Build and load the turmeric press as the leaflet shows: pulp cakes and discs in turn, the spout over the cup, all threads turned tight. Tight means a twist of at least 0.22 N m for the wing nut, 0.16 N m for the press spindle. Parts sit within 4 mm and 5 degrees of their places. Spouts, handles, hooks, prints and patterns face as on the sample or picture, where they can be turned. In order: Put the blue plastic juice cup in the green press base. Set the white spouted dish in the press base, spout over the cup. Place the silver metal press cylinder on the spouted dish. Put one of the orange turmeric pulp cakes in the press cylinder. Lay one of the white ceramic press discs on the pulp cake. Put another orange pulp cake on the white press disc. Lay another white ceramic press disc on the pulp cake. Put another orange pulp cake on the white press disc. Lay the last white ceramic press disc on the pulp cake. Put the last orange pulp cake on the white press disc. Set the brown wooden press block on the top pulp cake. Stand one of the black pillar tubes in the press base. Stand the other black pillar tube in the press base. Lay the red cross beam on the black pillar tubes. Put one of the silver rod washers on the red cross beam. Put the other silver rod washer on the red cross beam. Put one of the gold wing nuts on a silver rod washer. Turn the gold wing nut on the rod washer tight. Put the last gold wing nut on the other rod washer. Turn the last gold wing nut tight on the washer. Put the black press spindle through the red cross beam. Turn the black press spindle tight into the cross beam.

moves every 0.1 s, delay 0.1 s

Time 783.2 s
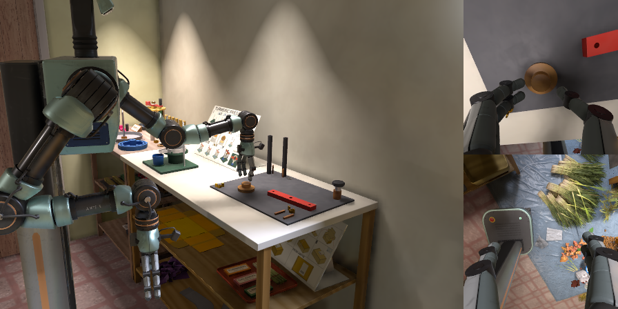C515 R447645482502600494526494404126t500425646i512574647m488574647e371586460 L518626646500600500542500409050t500534645i512467647m488467647e443577620

hold
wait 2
L499503499
L499508499
L499514499
L499516500
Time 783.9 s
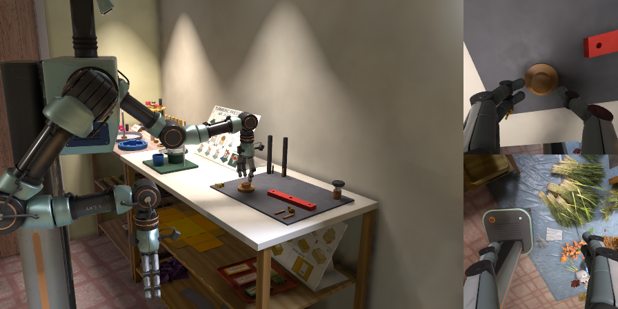C515 R447645482502600494526494404126t500425646i512574647m488574647e371586460 L518629646500600500542500409050t500534645i512467647m488467647e443577620

L499515500
L499511500
hold
L499500499
hold
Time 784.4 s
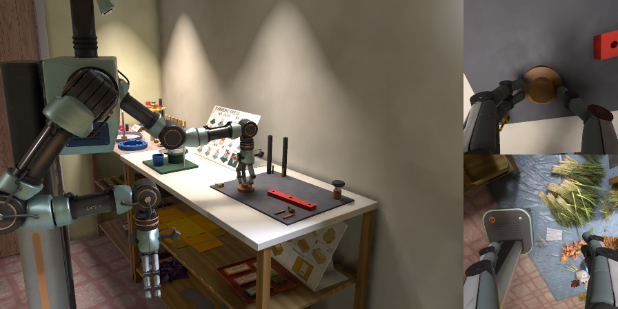C515 R448645482502600494526494404126t500425646i512574647m488574647e371586460 L518635646500600500542500409050t500534645i512467647m488467647e443578620

L499499500500499500500
L499499500
hold
Lt500496500i500504500m500504500
Lt500495500i500505500m500505500
Lt500495500i500505500m500505500
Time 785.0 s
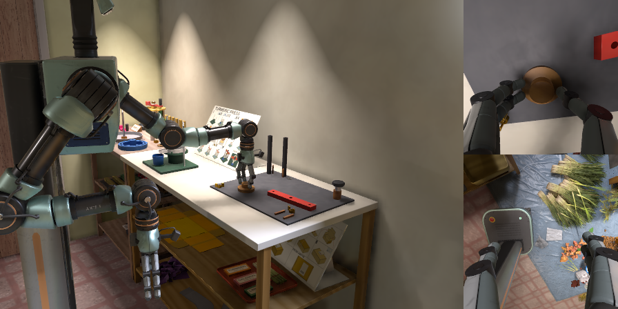C515 R447645482502600494526494404126t500425646i512574647m488574647e371586460 L518635646500600500543500410047t500532645i512469647m488468647e443577620

Lt500495500i500505500m500505500
Lt500495500i500505500m500505500
Lt500495500i500505500m500505500
Lt500495500i500505500m500505500
Lt500499500i500501500m500501500
Lt500496499i500503499m500503499
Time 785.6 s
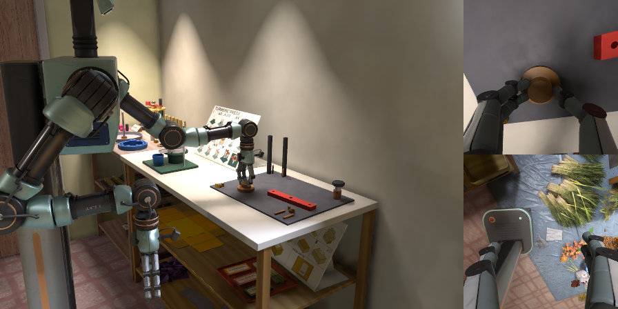C515 R447645482502600494526494404126t500425646i512574647m488574647e371586460 L518635646500600500543500410033t500526646i512476647m488476647e443577620

Lt500491497i500506498m500506498
L499498500t500488496i500509497m500509497
L499493500m500508498
L498487501m500509498
L492480507501500499500
L484475516502500499500
L476472525502500498500m500508498
